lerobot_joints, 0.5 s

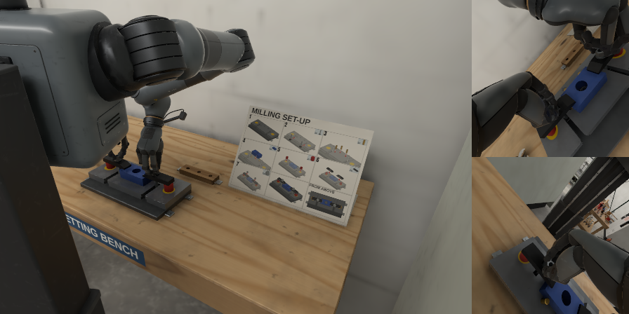R joints 76 42 -97 103 116 -73 -111, 381 -74 108, 1 -1 -100, -100 8 -1, 10, tips 17 33 123, 24 56 124, 6 62 125, -13 40 61. L joints 23 59 -64 124 21 -47 39, 449 87 109, 1 0 -100, -76 64 0, 9, tips 17 -32 123, 24 -55 124, 6 -60 124, -13 -40 60. Torso joints 857. Base. Camera -446 -421 637, 87 9 -49, 11 -99 2
{"right_j1.pos": 75.6, "right_j2.pos": 41.9, "right_j3.pos": -96.9, "right_j4.pos": 102.6, "right_j5.pos": 115.8, "right_j6.pos": -73.1, "right_j7.pos": -110.9, "right_grip.pos": 10, "right_thumb_x.pos": 16.8, "right_thumb_y.pos": 32.8, "right_thumb_z.pos": 123.1, "right_index_x.pos": 24.3, "right_index_y.pos": 56.0, "right_index_z.pos": 123.6, "right_middle_x.pos": 5.6, "right_middle_y.pos": 61.9, "right_middle_z.pos": 124.7, "right_ring_x.pos": -13.2, "right_ring_y.pos": 40.4, "right_ring_z.pos": 60.8, "left_j1.pos": 23.3, "left_j2.pos": 58.6, "left_j3.pos": -64.3, "left_j4.pos": 123.6, "left_j5.pos": 21.3, "left_j6.pos": -46.6, "left_j7.pos": 39.4, "left_grip.pos": 9, "left_thumb_x.pos": 17.4, "left_thumb_y.pos": -31.9, "left_thumb_z.pos": 123.1, "left_index_x.pos": 24.2, "left_index_y.pos": -55.3, "left_index_z.pos": 124.2, "left_middle_x.pos": 5.6, "left_middle_y.pos": -59.6, "left_middle_z.pos": 124.4, "left_ring_x.pos": -13.2, "left_ring_y.pos": -40.1, "left_ring_z.pos": 59.7, "t1.pos": 856.9, "forward.pos": 0.0, "left.pos": 0.0, "turn_left.pos": 0.0}

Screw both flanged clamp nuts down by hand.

{"right_j1.pos": 72.5, "right_j2.pos": 56.0, "right_j3.pos": -97.8, "right_j4.pos": 113.1, "right_j5.pos": 115.9, "right_j6.pos": -46.6, "right_j7.pos": -79.0, "right_grip.pos": 0, "right_thumb_x.pos": 19.9, "right_thumb_y.pos": 56.4, "right_thumb_z.pos": 114.0, "right_index_x.pos": 23.4, "right_index_y.pos": 45.4, "right_index_z.pos": 119.9, "right_middle_x.pos": 5.6, "right_middle_y.pos": 47.3, "right_middle_z.pos": 117.8, "right_ring_x.pos": -13.3, "right_ring_y.pos": 41.4, "right_ring_z.pos": 57.8, "left_j1.pos": 52.1, "left_j2.pos": 64.4, "left_j3.pos": -81.1, "left_j4.pos": 116.5, "left_j5.pos": 84.1, "left_j6.pos": -33.7, "left_j7.pos": -30.8, "left_grip.pos": 0, "left_thumb_x.pos": 19.1, "left_thumb_y.pos": -55.3, "left_thumb_z.pos": 114.3, "left_index_x.pos": 23.4, "left_index_y.pos": -44.6, "left_index_z.pos": 119.6, "left_middle_x.pos": 5.6, "left_middle_y.pos": -46.9, "left_middle_z.pos": 118.4, "left_ring_x.pos": -13.2, "left_ring_y.pos": -41.1, "left_ring_z.pos": 57.8, "t1.pos": 856.5, "forward.pos": 0.0, "left.pos": 0.0, "turn_left.pos": 0.0}
